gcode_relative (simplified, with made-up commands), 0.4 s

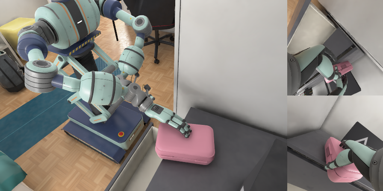R 746 -222 759, 36 -3 -93, 93 -4 36, 93, tips 32 21 128, 16 129 107, -2 130 107, -14 131 105. L 615 -131 760, 91 -23 34, -33 9 94, 43, tips 15 -18 124, 21 -76 126, 4 -76 125, -12 -77 122. Camera 923 -615 1385, -43 57 -70, 85 51 -10

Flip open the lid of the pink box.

T1 G91 G1 X-1.9 Y-8.1 Z9.7 A-0.6 B-2.8 C10.7 S77.8
T2 G91 G1 X0.0 Y0.0 Z0.0 A0.0 B0.0 C0.0 S43.6
